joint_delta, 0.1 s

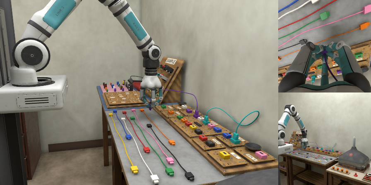R joints -13 30 110 0 40 -1, 547 114 75, 0 0 -100, 97 24 0, 8, tips 0 -11 144, 14 -2 141, 7 10 140, -7 10 141, -15 -1 141. Torso joints 622. Base. Camera 237 -888 373, 24 95 -22, 97 -24 0

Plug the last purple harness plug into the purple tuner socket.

R507526411497559533492t500515490i481501488m492486488r507486488l521500487 B500500500
